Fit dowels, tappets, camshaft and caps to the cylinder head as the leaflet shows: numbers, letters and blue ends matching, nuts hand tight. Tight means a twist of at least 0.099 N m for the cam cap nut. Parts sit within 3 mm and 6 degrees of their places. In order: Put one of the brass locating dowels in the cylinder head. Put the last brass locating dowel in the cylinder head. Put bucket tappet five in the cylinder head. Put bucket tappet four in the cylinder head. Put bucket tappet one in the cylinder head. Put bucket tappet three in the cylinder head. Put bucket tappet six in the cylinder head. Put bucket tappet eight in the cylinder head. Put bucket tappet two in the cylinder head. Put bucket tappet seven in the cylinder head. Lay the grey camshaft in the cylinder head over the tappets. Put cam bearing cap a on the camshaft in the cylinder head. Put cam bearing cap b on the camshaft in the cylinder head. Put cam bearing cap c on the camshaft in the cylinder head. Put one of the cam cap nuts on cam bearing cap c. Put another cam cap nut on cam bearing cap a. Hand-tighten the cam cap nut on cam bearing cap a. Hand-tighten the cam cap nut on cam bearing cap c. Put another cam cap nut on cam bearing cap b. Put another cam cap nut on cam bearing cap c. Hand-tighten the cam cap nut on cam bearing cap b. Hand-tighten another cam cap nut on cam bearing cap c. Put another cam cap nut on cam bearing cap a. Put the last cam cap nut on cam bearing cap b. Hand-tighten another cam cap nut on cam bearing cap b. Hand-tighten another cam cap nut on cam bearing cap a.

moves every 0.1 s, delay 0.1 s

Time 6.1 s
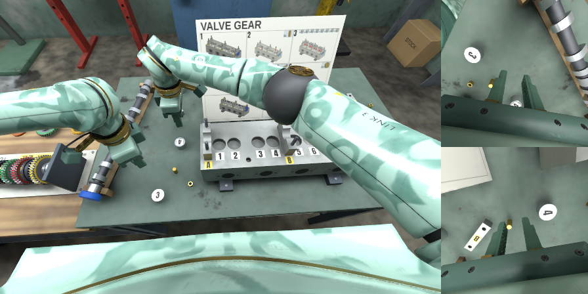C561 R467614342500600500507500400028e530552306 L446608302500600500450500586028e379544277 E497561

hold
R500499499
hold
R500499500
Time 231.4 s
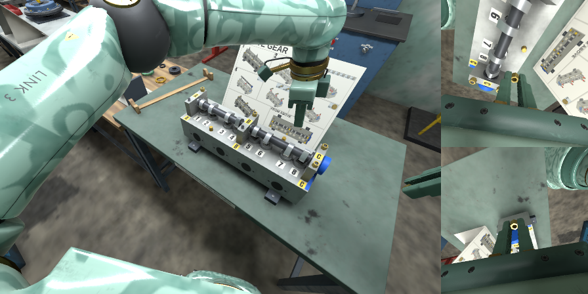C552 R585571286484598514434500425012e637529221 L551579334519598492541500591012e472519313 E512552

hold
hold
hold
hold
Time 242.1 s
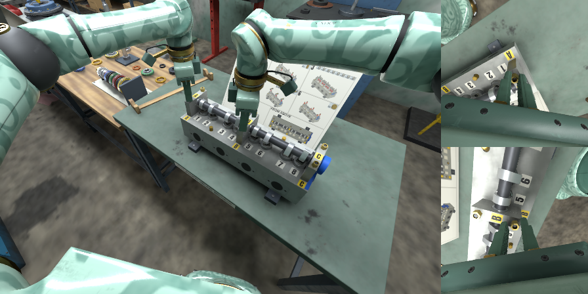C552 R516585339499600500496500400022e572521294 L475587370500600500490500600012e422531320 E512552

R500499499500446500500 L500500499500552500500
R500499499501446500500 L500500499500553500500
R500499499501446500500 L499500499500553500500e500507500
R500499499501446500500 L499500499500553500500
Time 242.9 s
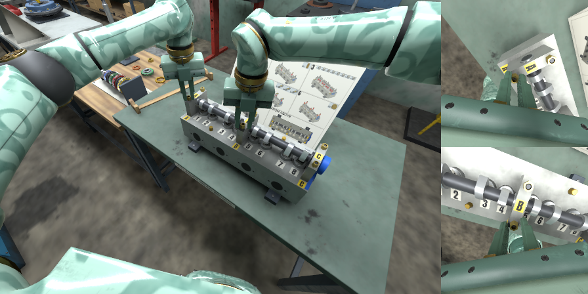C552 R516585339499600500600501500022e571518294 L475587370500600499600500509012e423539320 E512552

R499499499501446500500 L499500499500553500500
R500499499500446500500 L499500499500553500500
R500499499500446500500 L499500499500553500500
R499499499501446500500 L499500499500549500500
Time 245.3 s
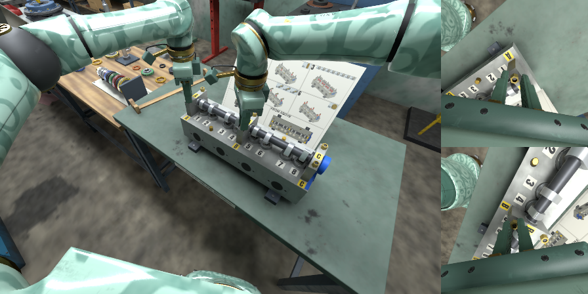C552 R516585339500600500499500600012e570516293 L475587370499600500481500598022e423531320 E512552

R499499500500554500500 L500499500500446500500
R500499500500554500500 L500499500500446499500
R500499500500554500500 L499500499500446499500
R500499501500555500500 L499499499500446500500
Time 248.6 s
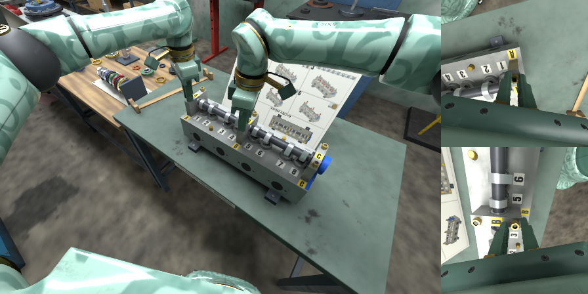C552 R516585339499600500476500403022e573522294 L475587369500600500465500594012e422531320 E512552

R500499500501446500500 L500500499500554500500
R500500500500446500500 L500500499500554500500
R500500499500446500500 L500500499500554500500
R500499499500446500500 L500500499500554500500
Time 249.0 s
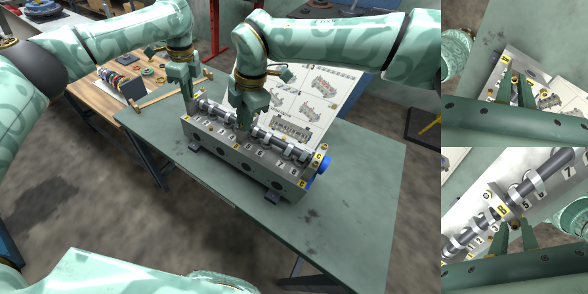C552 R516585339500600500553500415022e572520294 L475587370500600499543501590012e423535320 E512552

R500499499500446500500 L500500499500555500500
R499499499501446500500 L499500499500554500500
R499499499501446500500 L499500499500554500500
R500499499500446500500 L499500499500554500500
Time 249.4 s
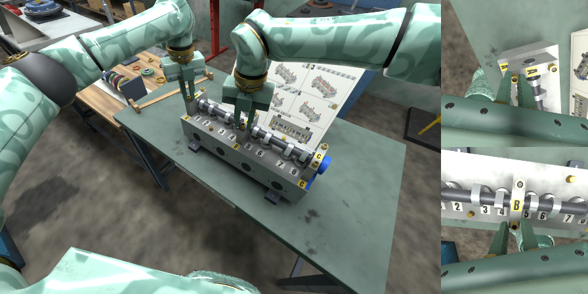C552 R516585339499600500598501480022e571518294 L475587370499600499595501532012e424540320 E512552

R500499500500446500500 L499500499500554500500
R500499500500446500500 L499500499500554500500
R500499499501446500500 L499500499500554500500
R499499499501446500500 L499500499500554500500
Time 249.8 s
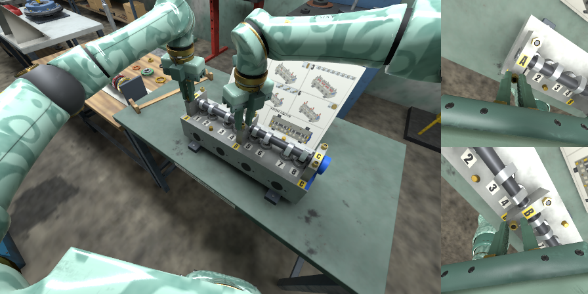C552 R516585339500600500582500557022e571517294 L475587370499600500588500453012e425545319 E512552

R499500499500446500500 L499500499500550500500
R499500499500446500500 L499500499500532500500
R500499499500446500500 L499500499500512500510
R500499499500445500500
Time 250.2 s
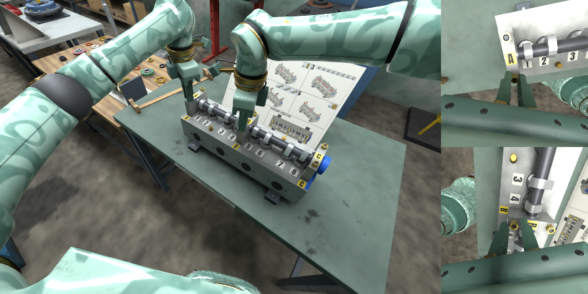C552 R516585339499600500516500599022e570516294 L475587370499600500548500412016e426549319 E512552

R500499499500445500500 L499499499500496500500
R500500500500446500500 L500499499500477500500
R500499500500447500500 L501499499500457500500
R500499499501446500500 L500499500500447500500
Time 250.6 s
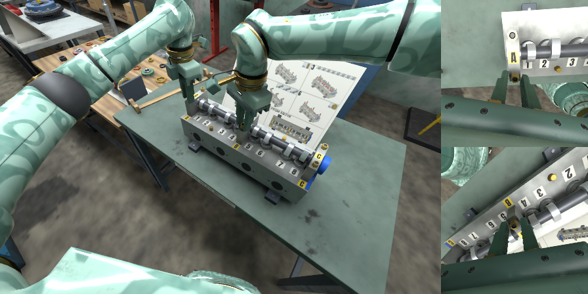C552 R516585339500600500440500580022e570516293 L475587370499600500566500425022e426548319 E512552

R500499499501449500500 L500499500500446500500
R500500499500468500500 L500499499500446500500
R500500500500489500478 L500499499500446500500
L500499499500446500500
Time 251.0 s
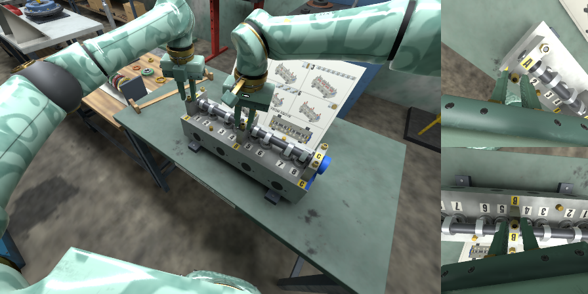C552 R516585339499600500406499533022e570515293 L475587370499600499600501495022e424544320 E512552

R500500499500504500500 L500499500500446500500
R500500499500523500500 L500499500500446500500
R500500499500543500500 L500499499500446500500
R500500499500552500500 L500498499500446500500
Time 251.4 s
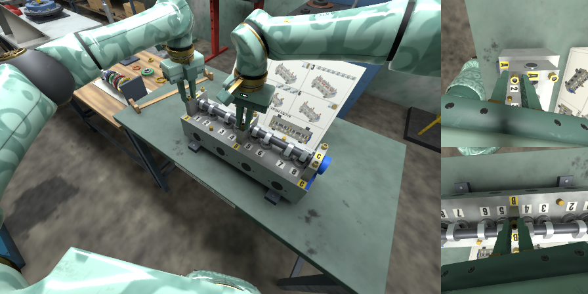C552 R516585339500600500416499554012e570515293 L475587370499600499572501569022e423539320 E512552

R500500499500554500500 L500499499500446500500
R500500500499554500500 L500499500500446500500
R500500500499554501500 L500499500500446500500
R500500500500554500500 L501499499500446500500
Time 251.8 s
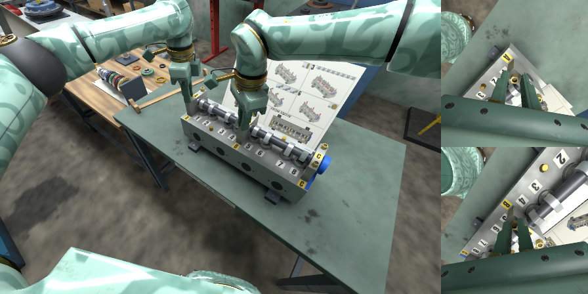C552 R516585339500600500479500598012e570516294 L475587370500600500500500600022e423535320 E512552

R500500500500554500500 L501499499500446500500
R500500500500554500500 L500500500500446500500e502486500
R500500500500554500500 L500500500500446500500
R500500500500554500500 L500499500500446500500
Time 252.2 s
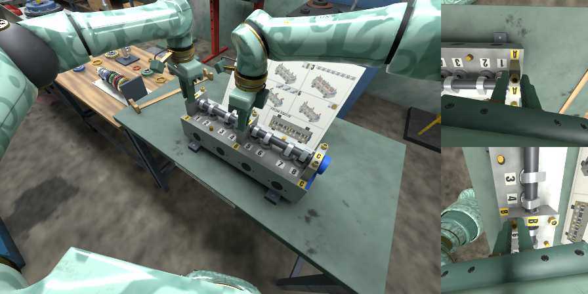C552 R516586339499600500556501583012e571517294 L475588370499600500428500569022e423530320 E512552

R500500500500554500500 L500499499500447500500
R500499500500554500500 L500499500500447500500
R500499501500554500500 L500499500500446499500
R500499501500555500500 L500499500500446499500
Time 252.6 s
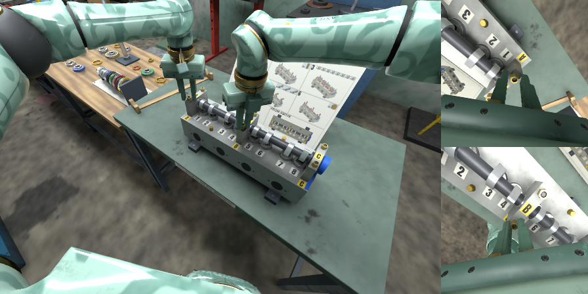C552 R516586339499600500599501517012e571518294 L475587370499600499400499497022e424525320 E512552

R500499501500555500500 L500499499500446500500
R501499501500554500500 L500499500500446500500e505486499
R501499501500554500500 L500500500500450500500
R501499500500554500500 L500500499500468500500
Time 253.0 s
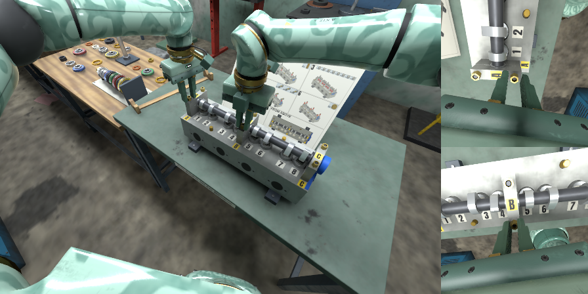C552 R516585339499600500580501441012e572519294 L475587370499600499433499426022e425520319 E512552

R501499500500554500500 L500500499500488500478
R501499500499554500500
R501499500499555500500 L500500500500504500500
R501499500500555500500 L500500499500523500500
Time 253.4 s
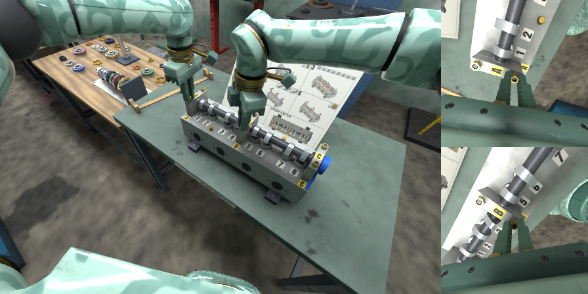C552 R516585339499600500513500401012e572520294 L475587370500600499448499415012e426518319 E512552

R501499500500554500500 L500500499500543500500
R501499500499554500500 L500500499500553500500
R501499500500550500500e500508502 L500500499500551500500
R501499500500532500500 L500500499500532500500
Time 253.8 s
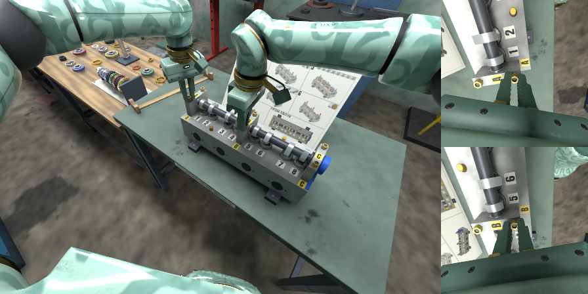C552 R516585339499600500438500422012e572522294 L475587370500600499408499461012e424521319 E512552

R501499500500512500500
hold
hold
L500500499500522500500
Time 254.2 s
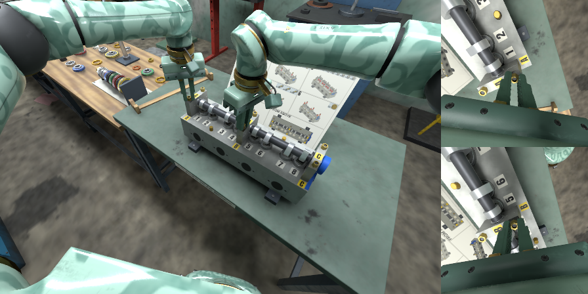C552 R516586339499600500424499435012e573524295 L475588370500600499402500479012e424523319 E512552

R501499500500500500510 L500500499500545500500e499507501
L500500499500553500500
R500499499500495500500 L500500499500554500500
R499499498500477500500 L500500499500554500500
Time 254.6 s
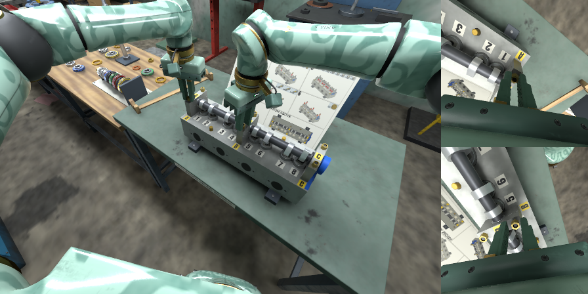C552 R516586340499600500424499435022e573524295 L475588370500600499408500539012e423526319 E512552

R500499499500457500500 L500500499500554500500
R500500499501448500500 L500500499500554500500
R500500499501446500500 L500500499500554500500
R500499499500446499500 L500500499500554500500
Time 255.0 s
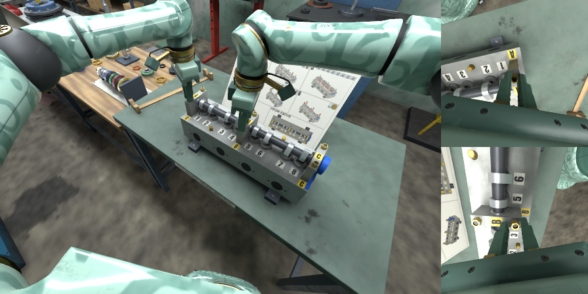C552 R516586339499600500476500403022e573522294 L475588370500600499465501594012e423531320 E512552

R500499500500446499500 L499500499500554500500
R499499499501446500500 L499500499500554500500
R500499499501446500500 L499500499500554500500
R500499499500446500500 L499500499500554500500
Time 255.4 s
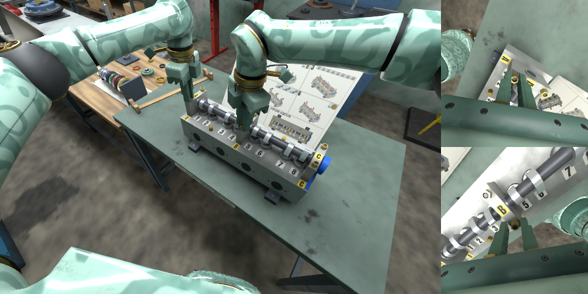C552 R516586339500600500553501415022e572520294 L475588370500600499543501590012e423536320 E512552

R499499499500446500500 L499500499500554500500e501507500
R500499499500446500500 L499500499500554500500
R500499499500445500500 L499500499500554500500
R500500500500445500500 L499500499500554500500
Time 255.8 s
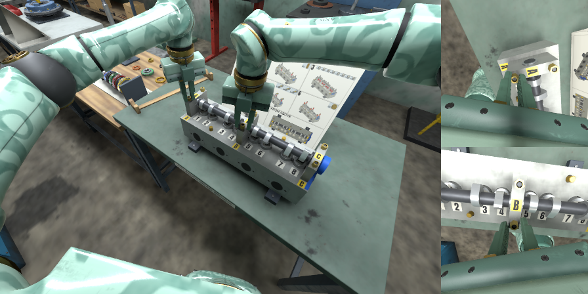C552 R516585339500600500598500480022e571519294 L475588370499600499595501531012e423540320 E512552

R499500499501446500500 L499500499500554500500
R499499499501446500500 L499500499500554500500
R500499499500446500500 L499500499500554500500
R500499500500446500500 L499500499500554500500
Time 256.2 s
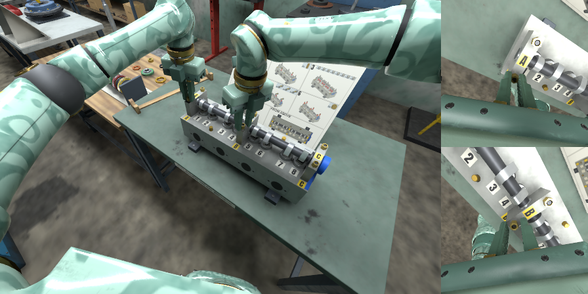C552 R516586339500600500582500557022e571517294 L475588370499600499588500453012e425545320 E512552

R500499499500446500500 L499500499500550500500
R499499499500446500500 L499500499500532500500
R499499499500446500500 L499500499500512500510
R500499499500446500500
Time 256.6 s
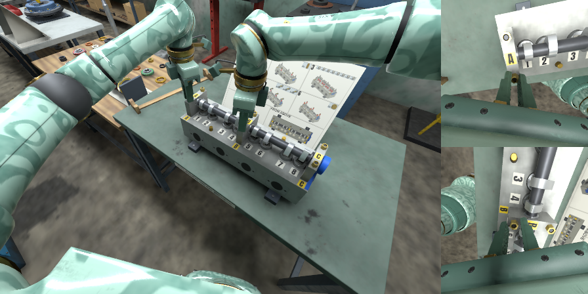C552 R516586339500600500516500599022e570516294 L475588370499600500548500412012e426549319 E512552

R500500499500446500500 L499499499500496500500
R500500500500446500500 L500499499500477500500
R500499500500446500500 L501499499500457500500
R500499499500446500500 L500499499500447500500
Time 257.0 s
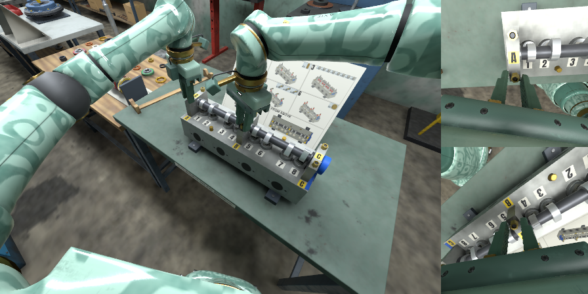C552 R516586339500600500440500580022e570516294 L475588370499600499566500425022e426548319 E512552

R500499499500450500500 L500499500500446500500
R500500499500468500500 L500499500500446500500
R500500500500488500478 L501499499500446500500
L500499499500446500500
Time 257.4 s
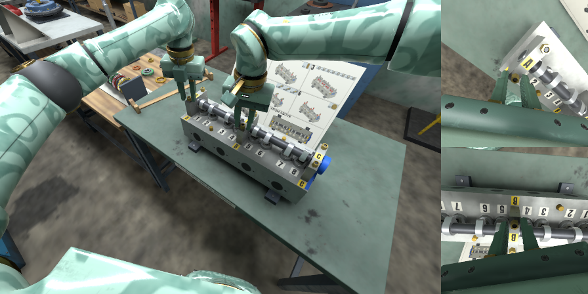C552 R516586339500600500406500533022e570515293 L475588370499600499600501495022e424543320 E512552

R500500499500504500500 L500499499501446500500
R500500499500523500500 L500499500501446500500
R500500499500543500500 L500499500500446500500
R500500499500553500500 L500498500500446500500
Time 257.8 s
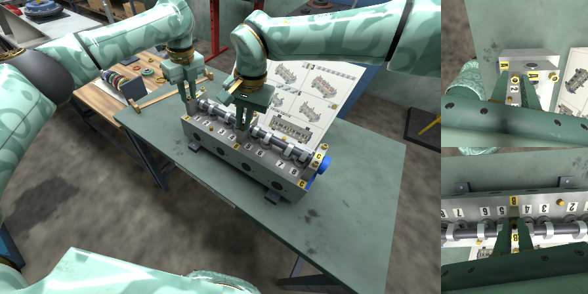C552 R516586339500600500415500553012e570515293 L475588370499600500573501569022e423539320 E512552

R500500499500554500500 L500499499500446500500
R500500499500554500500 L500499499500446500500
R500500500500554500500 L500499499500446500500
R500500500500554500500 L501499499500446500500
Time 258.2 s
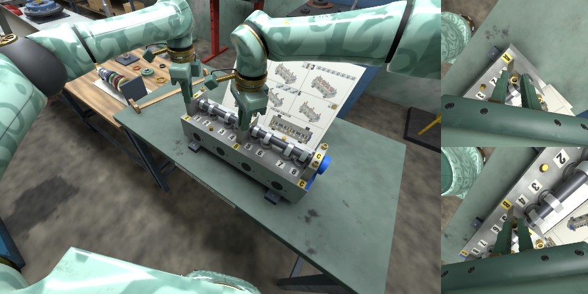C552 R516586339500600500480500598012e570516294 L475588370499600500500500600022e423534320 E512552

R500500500500554500500 L501499500500446499500
R500500500500554500500 L500500500500446499500
R500500500500554500500 L499500500500446500500
R500499500500554500500 L500499499500446500500e501486499
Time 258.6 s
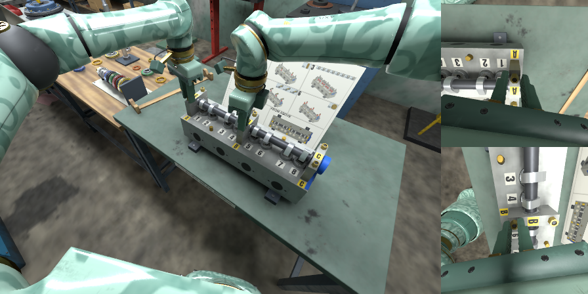C552 R516586339500600500556500583012e571517294 L475588370500600500428500569022e423530320 E512552

R500499500500554500500 L501499499500447500500
R500499501500554500500 L500499500500447500500
R500499501500554500500 L500499500500446500500
R500499501500554500500 L500499500500446499500
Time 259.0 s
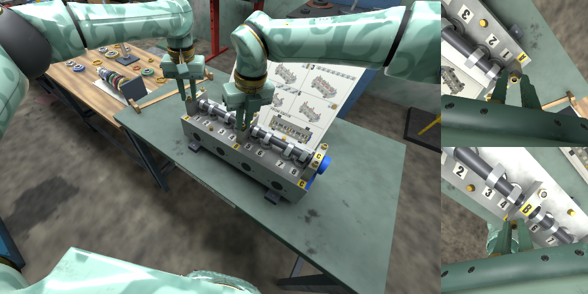C552 R516586339499600500599501517012e571518294 L475588370499600500400499497022e424525320 E512552

R500499501500554500500 L500500500500446499500
R501499501500555500500 L500499500500446500500e504486498
R501499501500555500500 L500499499500450500500
R501499501500554500500 L501500499500468500500
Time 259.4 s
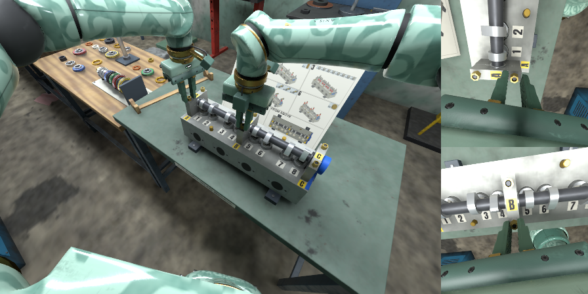C552 R516586339499600500580501440012e571519294 L475587370499600500433499426022e425520319 E512552

R501499501500554500500 L500501499500488500478
R501499500500554500500 L500500500
R501499500500554500500 L499500500500505500500
R501499500500554500500 L499500500500523500500
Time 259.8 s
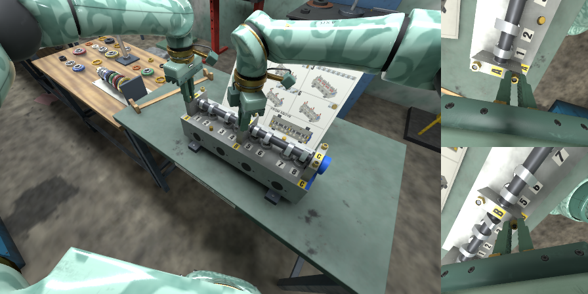C552 R515586339499600500513501401012e572520294 L475588369500600500448499415012e426518319 E512552

R501499500499555500500 L499500500500543500500
R501499500499555500500 L499500500500553500500
R501499500499550500500 L499500500500550500500
R501499500500531500500 L500500500500532500500
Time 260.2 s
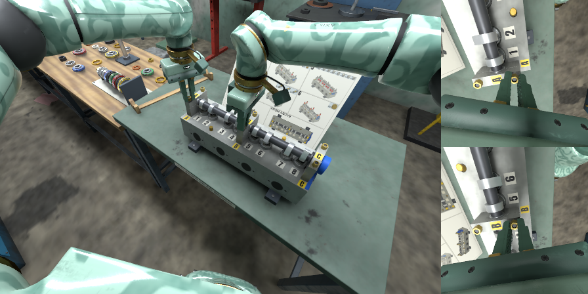C552 R515586339499600500438500422012e572522294 L475588369500600499408500460012e424522319 E512552

R501499499500512500500
hold
hold
L500500500500523500500e500501500
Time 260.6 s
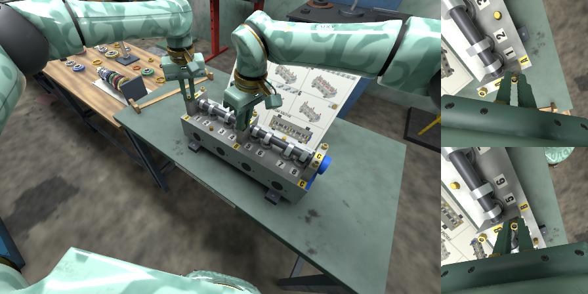C552 R516586339499600500424500435012e573523294 L475588369500600499402500478012e424524319 E512552

R501499499500500500510 L499500500500545500500
L500500500501553500500
R500499500500495500500 L500500500501554500500
R499499500500477499500 L500500500500554500500
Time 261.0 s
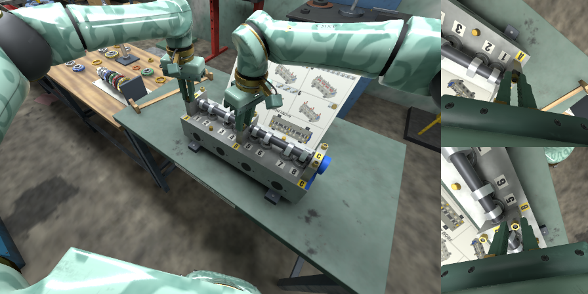C552 R516586339499600501424500435022e573522294 L475588369500600499408500539012e423526320 E512552

R500500499500457499500 L500500500500554500500
R500500499500448500500 L500499500500554500500
R500499499500446500500 L500499500500554500500
R500499500500446500500 L500499499500554500500
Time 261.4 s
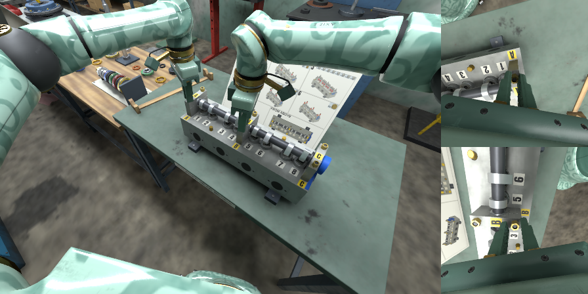C552 R516586339499600500476500403022e572521294 L475588369499600499464501593012e423531320 E512552

R500499499500446500500 L500499499500554500500
R500499499500446500500 L500499499500554500500
R500499499501446500500 L500499499500554500500
R500499499501446500500 L500499499500554499500e500508499
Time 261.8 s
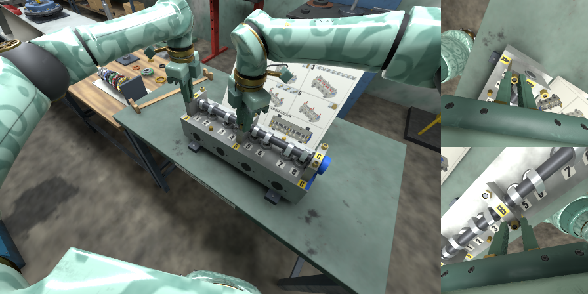C552 R516585339500600500553500415022e571519294 L475588369499600499543501590012e423536320 E512552

R500499499500446500500 L500499499500554499500
R499500499500446500500 L500500499500554500500
R500500499501446500500 L500499498500554500500
R500499499501445500500 L499500498500554500500
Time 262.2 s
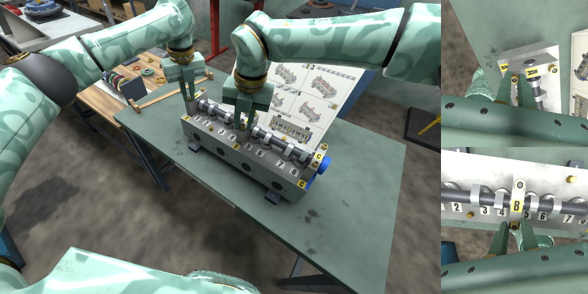C552 R516586339500600500598500480022e571518294 L475588370499600499595501532012e424541320 E512552

R500499499500446500500 L499500498500554500500
R499499499500446500500 L499500498500554500500
R499499499500446500500 L499500498500554500500
R500499499500446500500 L499500498500555500500
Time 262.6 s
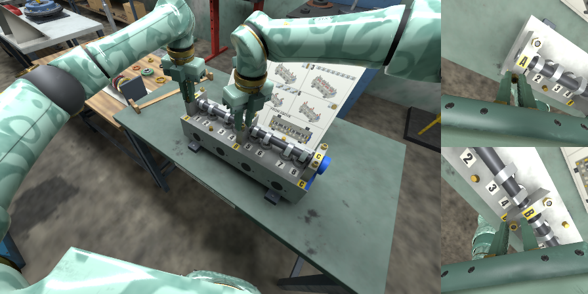C552 R516586339500600500582500557022e570517294 L475588370499600500589500454012e425545319 E512552

R500499499501446500500 L499500498500551500500
R500499499501446500500 L498500498500532500500
R499499498500446500500 L498500498500511500510
R499499499500446500500
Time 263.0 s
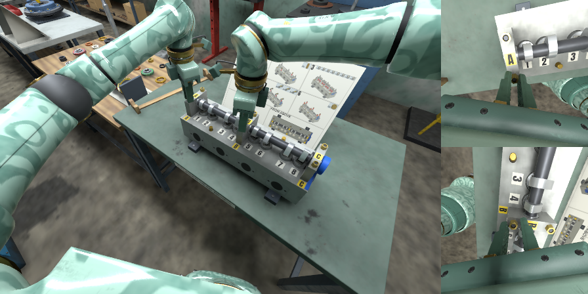C552 R516586339500600501516500599022e570516293 L475588370500600500548500412012e426549319 E512552

R499499499500446500500 L498499499499496500500
R500499499500446500500 L500499499499477500500
R501499500500446500500 L501499499500457501500
R500499500500446500500 L501499500500448501500
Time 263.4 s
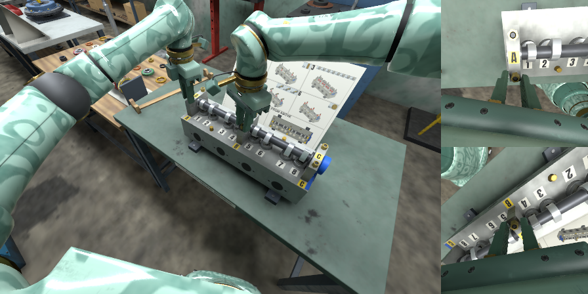C552 R516586339500600500440500580022e570516293 L475588370500600499566500425022e426548319 E512552

R500499499500449500500 L500499500500446500500
R500500499500468500500 L500499499501446500500
R500501500500489500478 L500499499501446500500
L500499499500446500500
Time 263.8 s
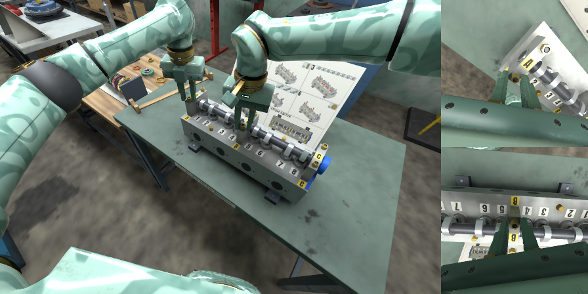C552 R516586339499600500406500533022e570515293 L475588370499600500600501495022e424544320 E512552

R500500499500504500500 L500499500500446500500
R500499499500522500500 L500499500500446500500
R500499499500542500500 L500499499500446500500
R500499499500552500500 L500499499500446500500
